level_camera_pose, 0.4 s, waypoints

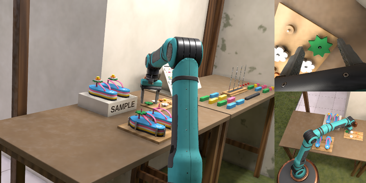R 120 496 1767, 0 100 0, -99 0 -12, 69. Camera 526, 3 25 97, 99 -11 0
R530624692500600500401500488069

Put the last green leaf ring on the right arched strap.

R530624692500600500401500487029
